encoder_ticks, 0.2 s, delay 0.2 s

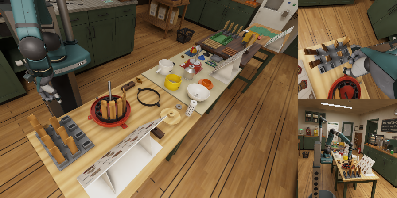R joints 25 7 119 54 129, 445 -165 1054, 54 26 -80, -72 -35 -60, 0, tips 17 48 121, 23 62 91, 5 64 94. Torso joints 649. Base. Camera 989 -294 1585, -38 59 -71, 75 65 13
2338,2123,3403,2666,3514,0,17,48,121,23,62,91,5,64,94,649,0,0,2048

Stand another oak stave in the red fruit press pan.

2390,2214,3425,2554,3762,0,17,47,122,23,62,92,5,63,94,649,0,0,2048
